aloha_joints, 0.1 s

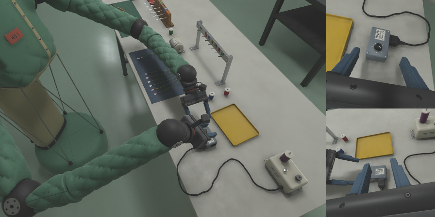R joints 53 37 -44 92 -113 56 -9, 972 -171 207, 57 57 -59, 70 -71 0, 39. L joints 52 25 -58 88 -121 47 -5, 936 -43 81, 48 -63 -61, -80 -60 0, 80. Torso joints 691. Camera 912 -618 907, -15 57 -81, 97 25 0
[0.916, 0.444, -1.012, 1.531, -2.113, 0.825, -0.084, 0.73, 0.918, 0.653, -0.765, 1.604, -1.973, 0.971, -0.154, 0.36, 0.691]

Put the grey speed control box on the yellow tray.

[0.918, 0.430, -1.016, 1.515, -2.126, 0.826, -0.077, 0.73, 0.929, 0.640, -0.776, 1.593, -1.984, 0.985, -0.147, 0.36, 0.691]
